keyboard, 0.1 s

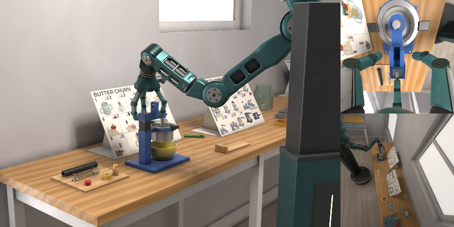R -87 357 1656, 0 100 3, 31 3 -95, 86, tips 0 -48 152, 41 24 152, -51 29 152. Base. Camera 567, 0 21 98, 100 0 0

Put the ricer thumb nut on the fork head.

> x2 middle 1 -1 0
